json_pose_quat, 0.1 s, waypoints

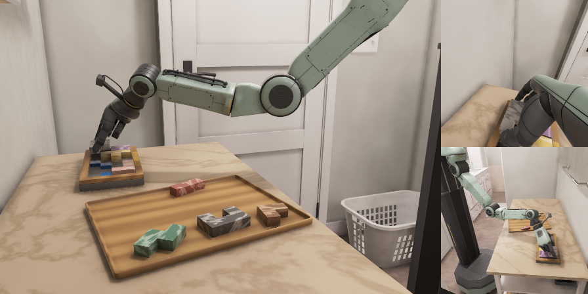R 869 -108 65, 51 17 -85, 33 -94 1, 51, tips 19 9 149, 19 104 150, 8 54 76, -13 52 67. Base. Camera 455 892 316, 5 -97 -25, -100 -5 -1
{"arm": {"position": [0.869, -0.108, 0.065], "rotation": [0.040, -0.946, -0.165, -0.275], "gripper": 0.051, "thumb": [0.019, 0.009, 0.149], "index": [0.019, 0.104, 0.150], "middle": [0.008, 0.054, 0.076], "ring": [-0.013, 0.052, 0.067]}, "base": [0.000, 0.000, 0.000]}

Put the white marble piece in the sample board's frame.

{"arm": {"position": [0.868, -0.108, 0.059], "rotation": [0.041, -0.946, -0.164, -0.276], "gripper": 0.036, "thumb": [0.022, 0.050, 0.141], "index": [0.024, 0.063, 0.144]}, "base": [0.001, 0.000, 0.000]}
